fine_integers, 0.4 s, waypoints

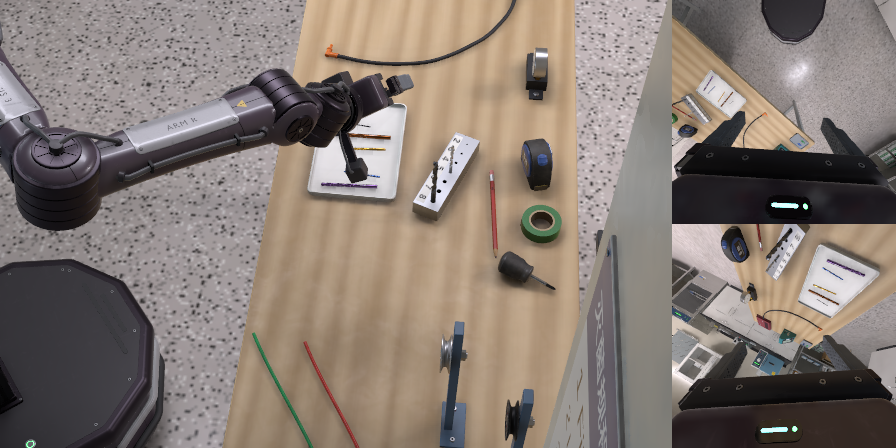R 568 -445 1101, 66 41 -63, -75 42 -51, 110. L 512 -35 1275, 0 0 -100, 0 100 0, 110. Camera -47 -1363 2295, 30 51 -80, 84 -54 -3
56752,-44488,110065,-13382,18139,-862,11000,51168,-3520,127452,-14,-31408,-38,11000

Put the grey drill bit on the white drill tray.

61773,-44509,108185,-14477,13702,-5214,11000,51145,-3479,127464,-17,-31412,-17,11000
